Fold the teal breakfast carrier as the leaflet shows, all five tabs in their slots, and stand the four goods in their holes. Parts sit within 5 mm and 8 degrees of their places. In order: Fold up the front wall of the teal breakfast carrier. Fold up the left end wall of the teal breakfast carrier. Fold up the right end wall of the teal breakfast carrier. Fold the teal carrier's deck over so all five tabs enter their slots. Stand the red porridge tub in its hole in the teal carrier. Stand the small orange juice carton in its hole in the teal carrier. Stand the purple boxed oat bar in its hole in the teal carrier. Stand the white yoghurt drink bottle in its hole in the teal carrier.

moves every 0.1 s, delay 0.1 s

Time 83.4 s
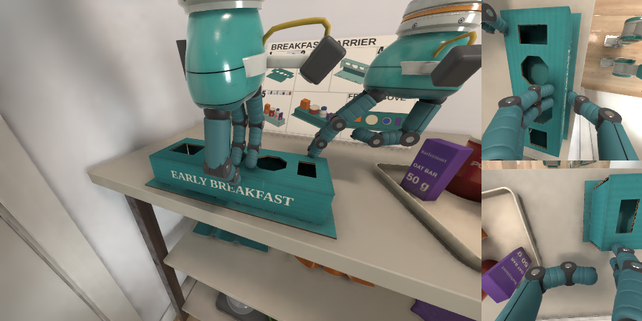C528 R552524302498600501406498535037t500528605i512582643m488582643e612458256 L502523293507598520467521408019t500516646i512480646m488480646e451413304 E520528

L500506500
Li500499503m500501501
L500506500i500498503m500501501
Ri500493502 Lm500502501
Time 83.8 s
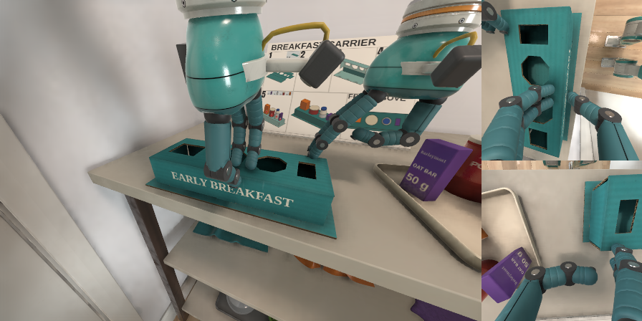C528 R552524302498600501406498534036t500528605i512581644m488582643e612458256 L502523293507598521468522408018t500516646i512481646m488480647e451413304 E520528

Ri500496501 Li500496503
Ri500497500 Li500495503m500502500
R501497500t500473527i500457501m500466504 L500501500t500517495i500482490m500484489
R501486500t500427541i500457501m500473504 L500491500t500517490i500485486m500487485
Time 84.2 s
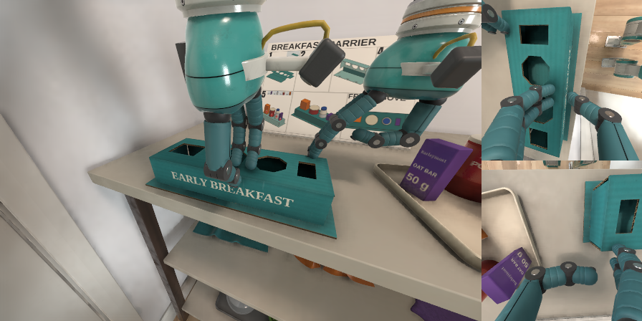C528 R552524302498600501406498534036t500527606i512581643m488580644e612458256 L502523293508598521467522408019t500517646i512481647m488480647e451413304 E520528

R502472500t500428534i500460498 L501471504t500514488i500487492m500486493
R501457500t500448513i500491499m500493499 L500450508500500502500t500503497i500494502m500493503e469479485
R509454499500504499500t500477500i500507502 L499441517502500505500t500508500i500499496m500498496e467483486
R525463499500511500500t500491499i500512503 L498443528502500509500t500504498m500501494e474494493
